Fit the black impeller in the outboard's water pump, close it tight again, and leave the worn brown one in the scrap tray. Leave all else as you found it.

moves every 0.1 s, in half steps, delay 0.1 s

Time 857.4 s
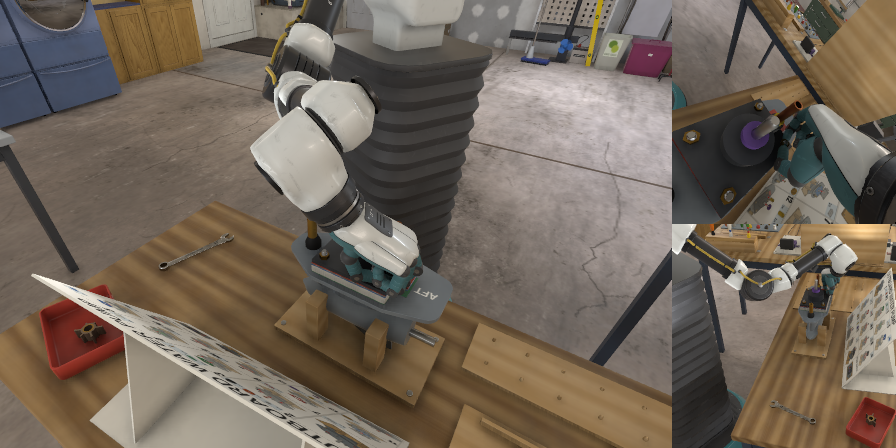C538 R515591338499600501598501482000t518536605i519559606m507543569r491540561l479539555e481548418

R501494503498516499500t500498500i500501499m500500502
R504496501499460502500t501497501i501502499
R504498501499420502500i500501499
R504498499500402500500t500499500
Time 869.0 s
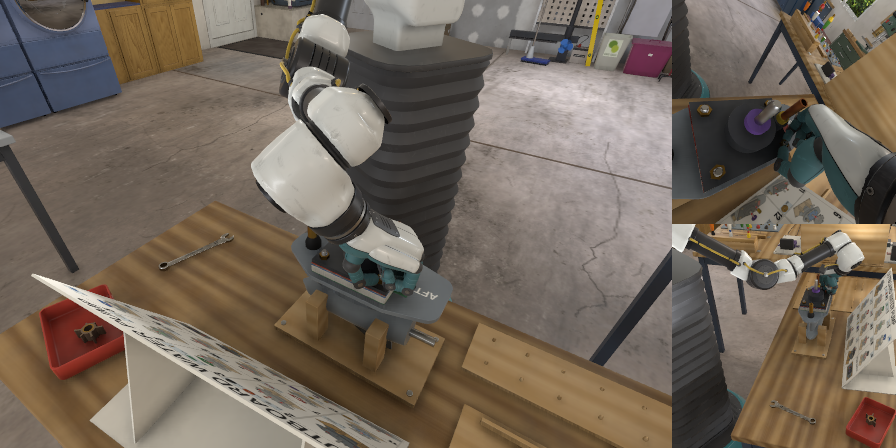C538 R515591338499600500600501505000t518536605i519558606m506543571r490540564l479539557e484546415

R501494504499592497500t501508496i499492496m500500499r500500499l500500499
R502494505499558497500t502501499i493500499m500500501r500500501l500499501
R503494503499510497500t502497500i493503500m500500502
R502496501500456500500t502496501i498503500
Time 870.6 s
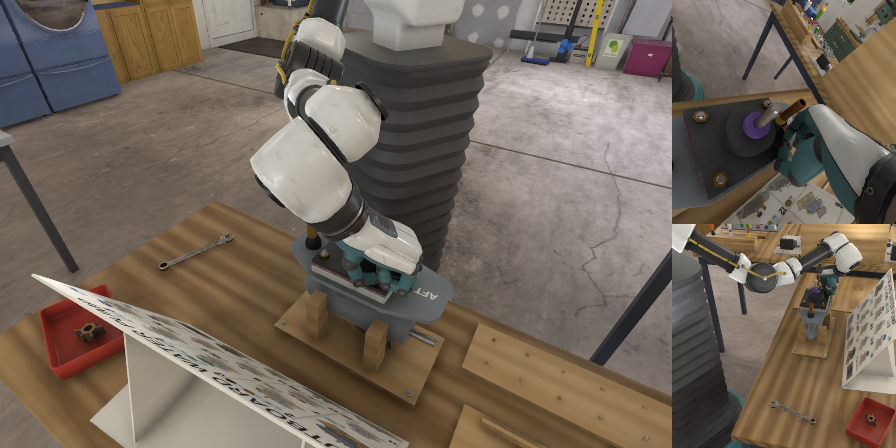C538 R515591338499600501600501496000t517536605i518559607m506543570r490540563l479539556e482548417

R501494504499574497500t501504498i501496498m500500501r500500501l500500501
R503494503499532497500t500498500i500500499
R504496501500474500500t500497501i500502500m500500502r500500502
R504496501499430502500i500501499
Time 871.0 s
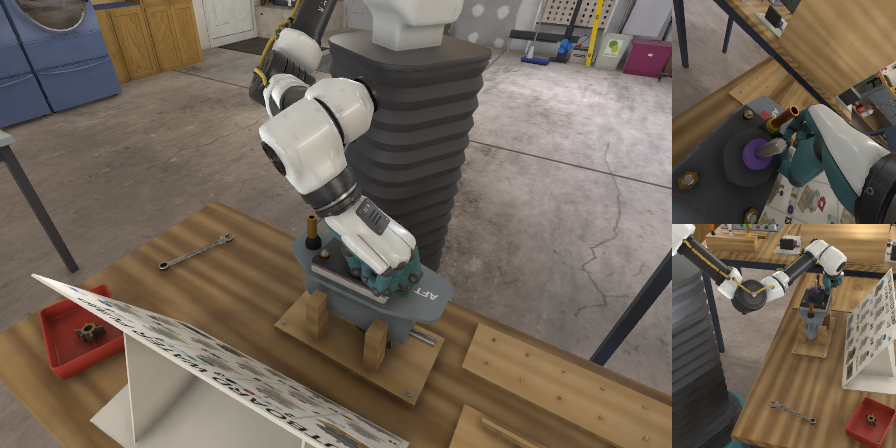C538 R515591338500600500590500457002t517535605i518560607m506543570r490540563l479539556e476550423

R504496499499404502500
R504496501500400500500t500500499
R503496503501414498500t500505500i499501501m500500504r500501503l500500503
R504494506501442498500
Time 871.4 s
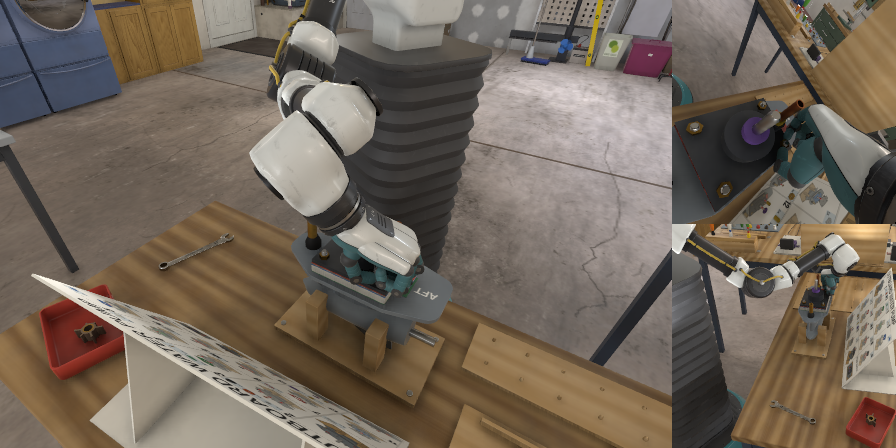C538 R515591338499600500600501507004t517534606i518561606m506543571r490540563l479539557e487545412

R502494505500472500500t500503498i500497499m500501502r500500501l500500502
R502496505499494502500t501509495i502491496m500500498r500500497l500501498
R502496505499512502500t502514491i503486493m500500497l501500497
R501496503497544501500t502514492m500500497r500500497l501501497
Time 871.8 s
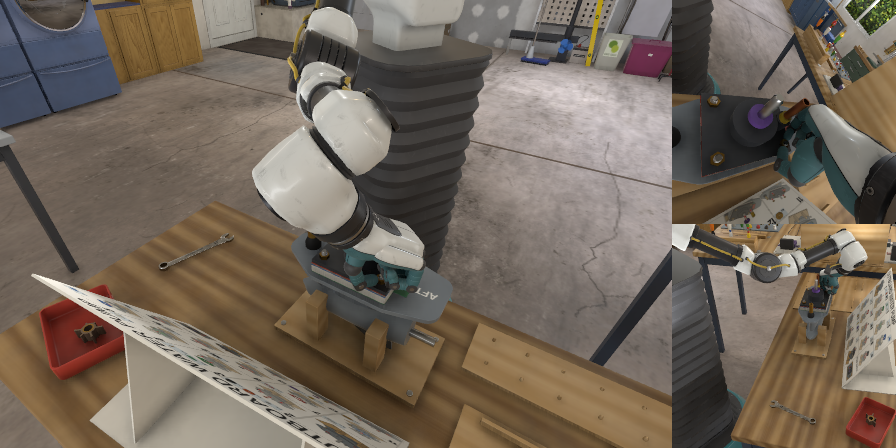C538 R515591338500600501595500532002t518535606i519560607m506543573r490540564l478540558e494539406

R499496504499574502500t502515492m500500497r500500497l501501498
R499496504498594499500m500500497l500500498
R499496504498602499500m500500497r500500497l500500498
R501494504499586497500t502506497i500494497m500500499r500500499l500500499
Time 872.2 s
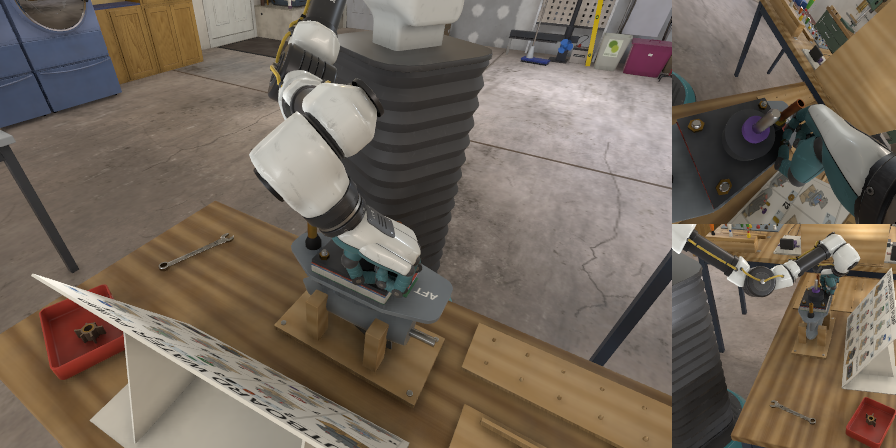C538 R515591338499600500599501485000t517537605i520559607m506543569r490540561l479540555e479549419

R503494503501552498500t501499500i500500501m500500502r500500501l500500501
R504494501500498500500t501497501i500502500
R504496501499444502500t501497501i500503499
R502498501500412500500t501498501i500502499
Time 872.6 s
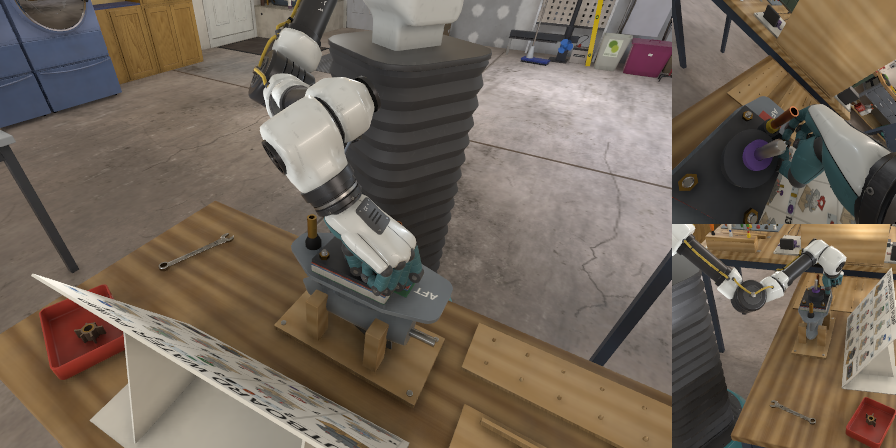C538 R515591338500600500593500463003t517534606i520561607m506543570r490540561l479540555e478550421

R504498501500402500500
R504496501500404500500t500502500i499499501m500500504r500500505l500499504
R505496504500430500500t500505500i499497501
R504494506500462500500t499500500i499499501
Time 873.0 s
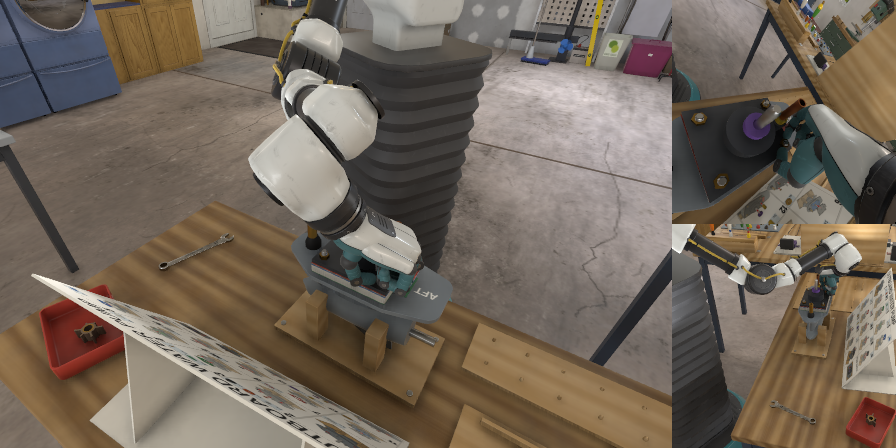C538 R515591338500600500597500523004t518534607i519562607m506543572r491540564l478539558e493540407

Rt500504497i499497498r499500500
R500496506500502500500t501510494i501492495m500500497r500500497l501501498
R499498504500530500500t502516491i502488493r500500497
R499496502499562502500t502514492m500500497r500500497l501501497
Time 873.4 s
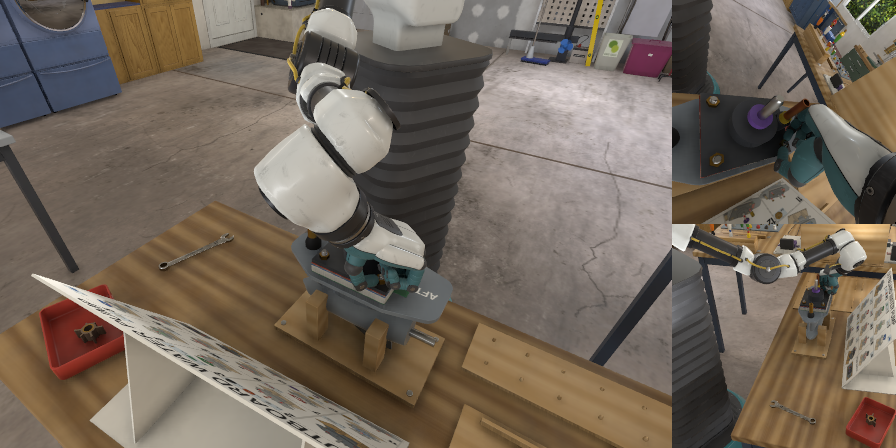C538 R515591338500600500595500531001t517536606i518560607m506543572r490540564l479540558e493540407

R499494504499588502500t502513493m500500497r500500497
R499494504500600500500t501508497i501493498m500500497r500500497l500500498
R501494504499596497500t501504499i501496499
R503494503499568497500t500501499i500499499m500500501r500500501l500500501
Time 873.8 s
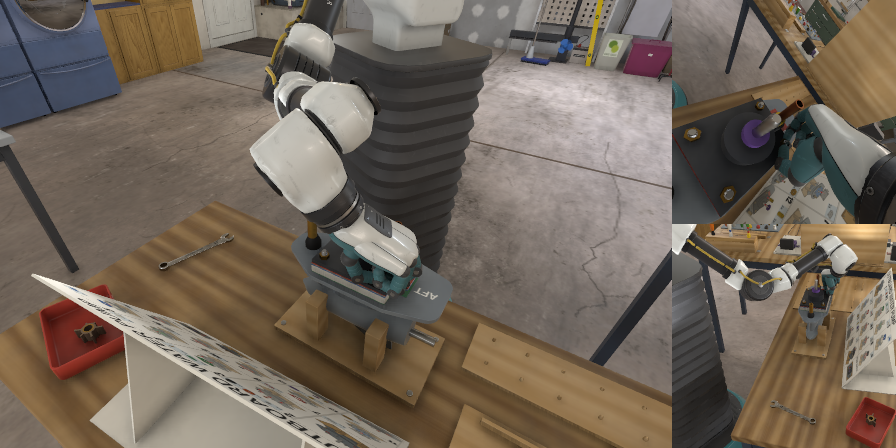C538 R515591338499600500599501484000t517537606i518560607m506543569r490540561l479540555e481548417

R503496503500522500500t500499500i500501499m500500502
R504496501500466500500t501498499i500502499m500500502
R502498501499422502500t501499499i500501499
R503496499500402500500
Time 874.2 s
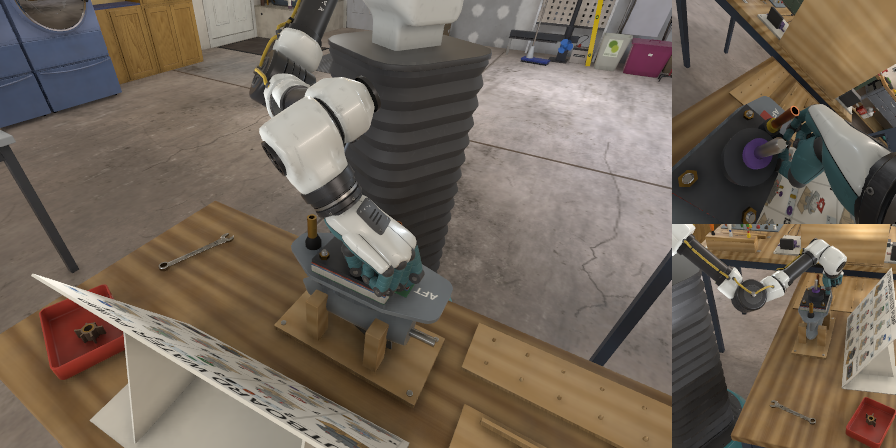C538 R515591338500600500595500470003t517534606i518562606m506543570r490540562l479540556e479549419

R504496501500402500500
R505494504500420500500
R504494506500452500500
hold
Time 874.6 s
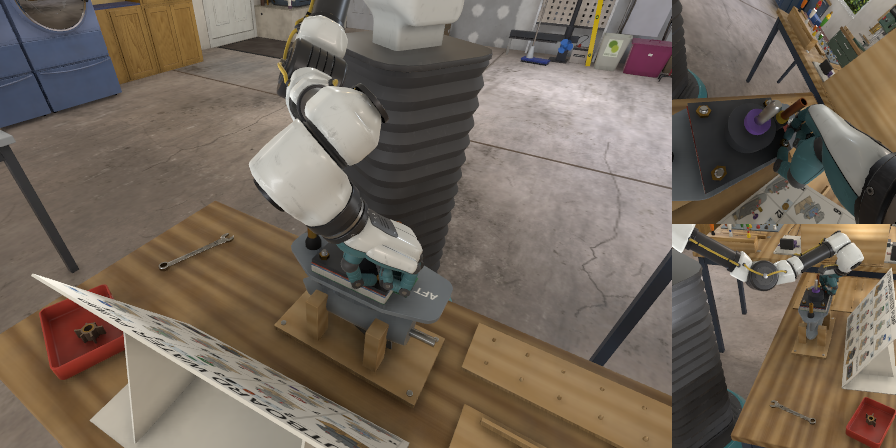C538 R515591338500600500597500523004t518534606i518562606m506543570r490540562l479540556e491542408

Rt499500500
hold
hold
Rt500501499
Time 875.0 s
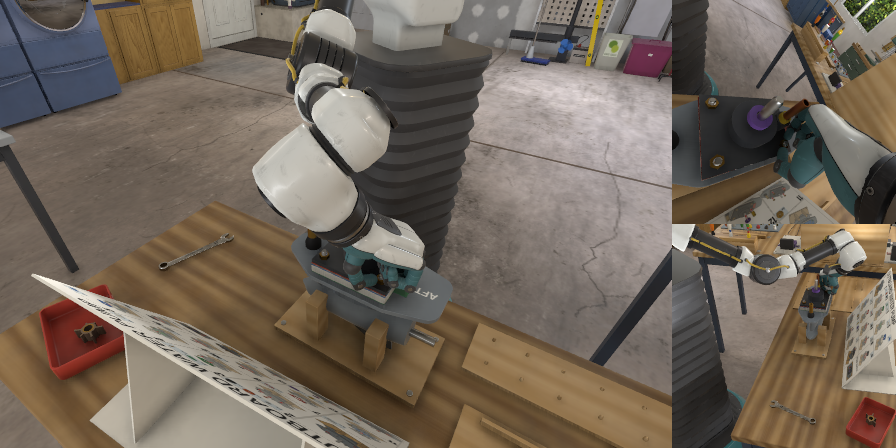C538 R515591338500600500595500530005t517533606i518562606m506543570r490540562l479540556e494540406

R501496503500498500500t500500501i500497502m500500504r500500504l500499503
R501496504500496500500
R501496504500496500500i500496501
Rt501505497i501497497m500501500r499500500
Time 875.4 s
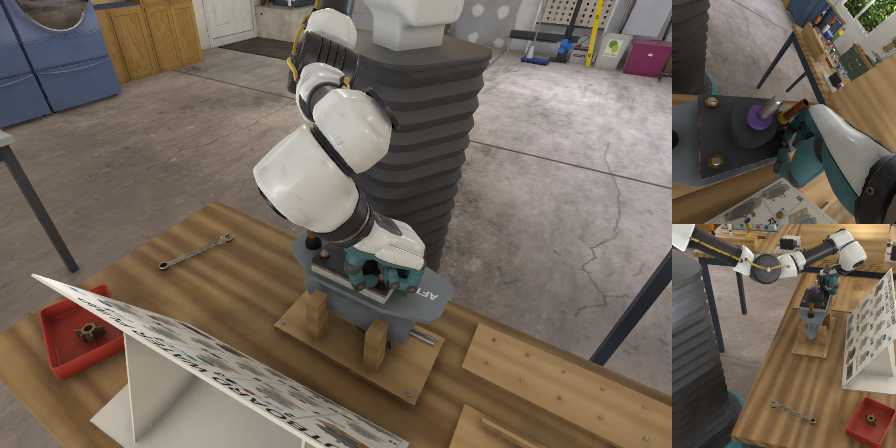C538 R515591338500600500595500532004t517532607i518560608m506543574r490540566l479539559e495539406

R499498504499518502500t502512494i502492494m500500497r500500497l500500498
R497498503499550502500t502516491i502488492l501500497
R497496503500578500500m500500497r500500497
R498496506500594500500t502514493i502488493m500500497r500500497l501501498
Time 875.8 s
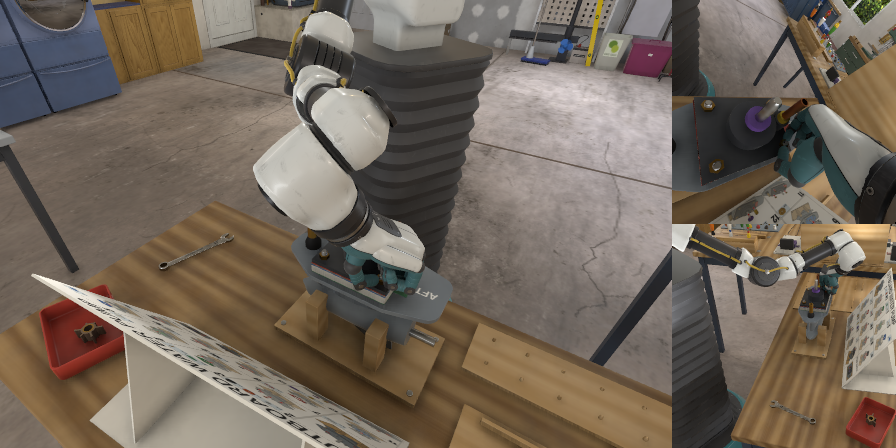C538 R515591338499600500599501513000t517536605i518559606m506543571r490540563l479539557e487545412

R500494506498602499500t502512495i502489495l500500498
R502494507499582497500t502505498i501495498m500499500r500500499l500500499
Rt501499500i500501500m500500502r500500502l500499501
R503496503500486500500t501497499i500502499r500500502
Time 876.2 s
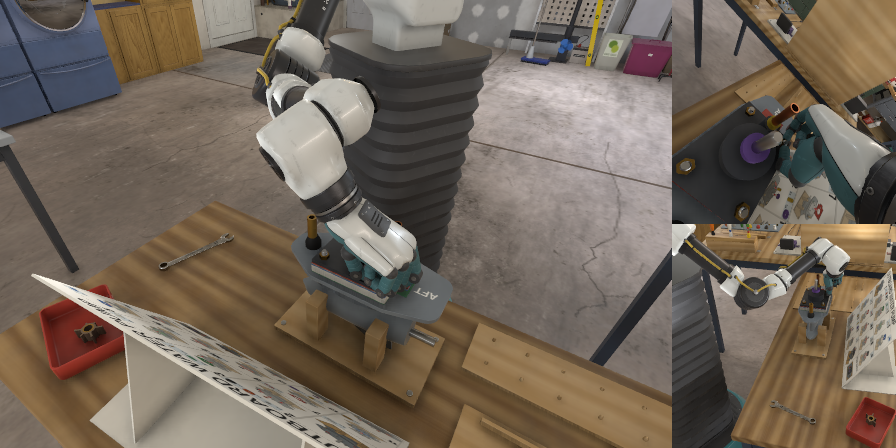C538 R514591338500600501591500458000t516536605i518559607m507543569r490540561l479539555e476551424

R504496501499438502500
R504496499500408500500t500498500
R504496499500402500500
R506496502500408500500t501503502i500502502m500500504r500500503l500500503
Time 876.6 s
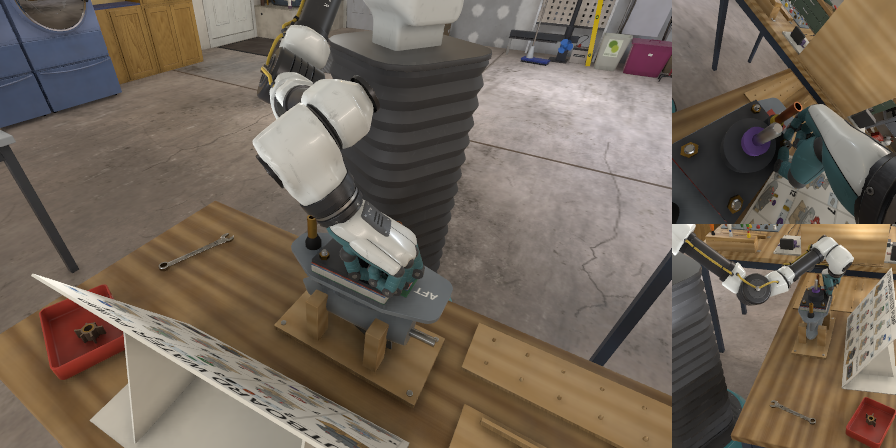C538 R515591338500600501600500496004t517533605i518562606m507543571r490540563l479539556e486545413

R504494506498436499500t501502500i500499500m500500503
R502494507500466500500t501507497i501493497m500501500r500501500l500501500
R500496506500492500500t502513493i502487494m500500497r500500497l501500497
R501496504500506500500t502514493i502489494m500500497l501501497
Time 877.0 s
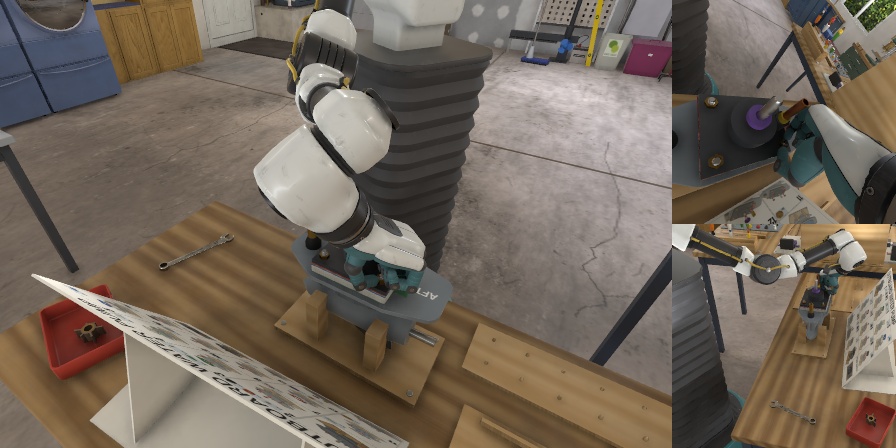C538 R515591338500600500595500532002t517535605i518560606m507544572r490540564l478539558e495539406

R499496504499536502500t502514493i502488494m500500497r500500497l501501498
R499496504499568502500t502514493m500500497r500500497l500501498
R499494504497592501500i502488494m500500497l500500498
R499494504498602499500t502512494i502489495m500500497r500500497l500500498
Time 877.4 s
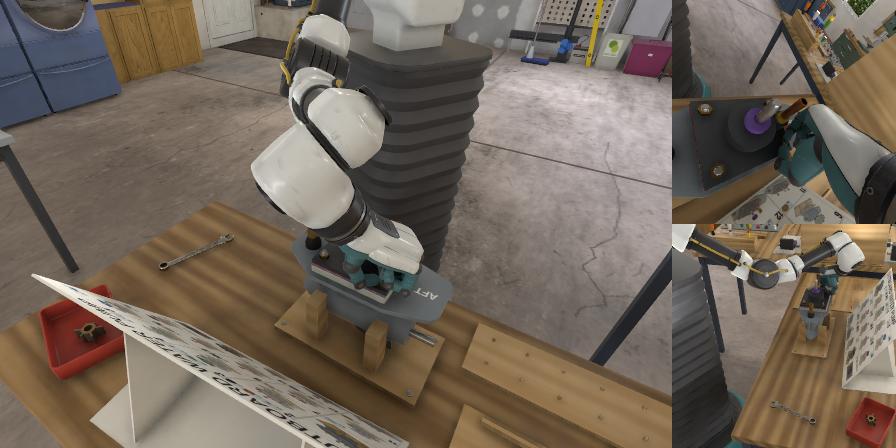C538 R515591338499600501599501513000t517537605i518559606m507544569r491540561l479540555e489544411

R501494504499592497500t501507496i501493496m500500499r500500499
R503494503499558497500t500501499i500498499m500500501r500500501l500500501
R503496503498510499500t500498500i500501499m500500502
R504496501499456502500t501497500i500502499
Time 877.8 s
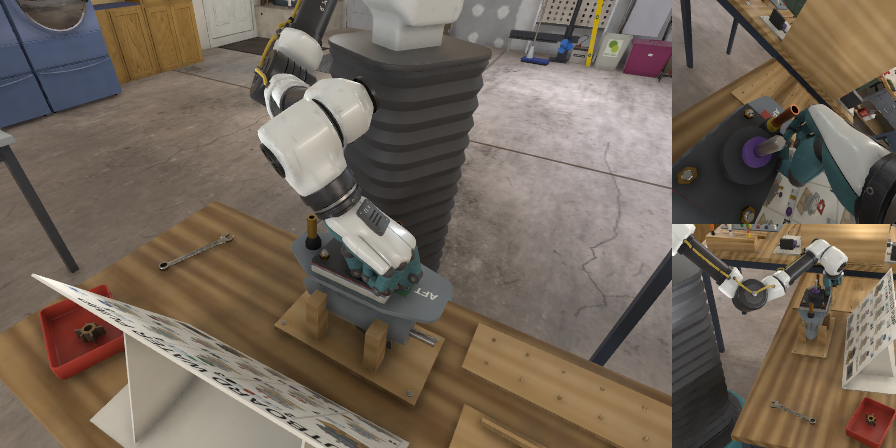C538 R515591338500600501591500458001t517536606i518560607m507544567r491540559l479540553e476551423

R502498501499418502500i500502499
R504496499500402500500t500499500
R504496501500402500500i500501501m500500504r500500503l500499503
R505494504500422500500t500504501i500497502m500500506r499500506l500499505
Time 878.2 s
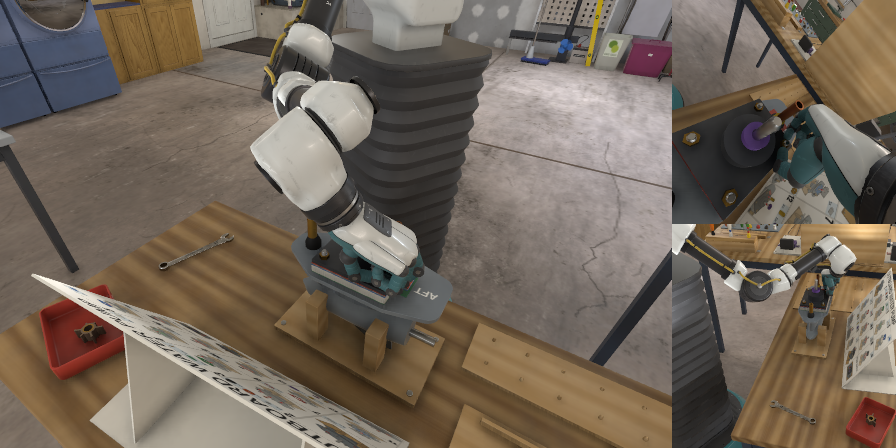C538 R515591338500600500600500505005t517533606i518562606m507544569r491540561l479540555e489544411

R504494506500456500500
R502496507500484500500t500499500i500496500
R500496506500498500500t500502498i500497498r500501500
R499498504499524502500t501509494i502492495m500500497r500501498l501500498
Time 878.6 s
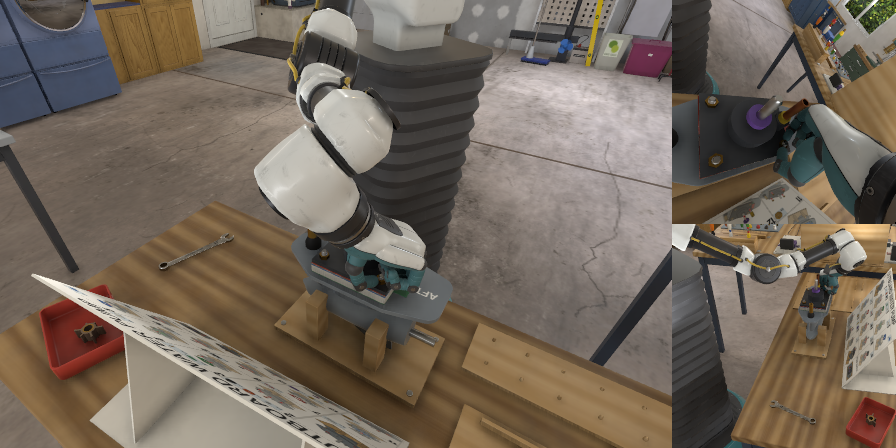C538 R515591338500600500595500532004t517533607i518560608m507543574r490540566l478539560e494539406

R497498501499556502500t502515492i503488493r500500497
R497498503499584502500t502511495i502492496m500500497r500500497l501501497
R496496505500598500500t502511495i501491495m500500497r500500497
R498494506499602497500t502509496
